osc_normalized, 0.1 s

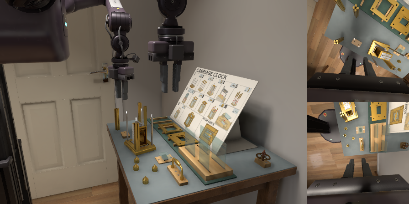R 393 -207 283, 0 1 -100, 100 0 0, 20. L 318 118 185, 0 -1 -100, 45 -90 0, 30. Base. Camera 168 -739 411, 30 91 -28, 95 -32 0

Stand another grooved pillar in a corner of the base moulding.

[0.000, 0.000, 0.000, 0.000, 0.000, 0.000, 0.63, -0.015, 0.131, -0.026, -0.004, -0.003, 0.046, 0.45, 0.000, 0.000, 0.000]
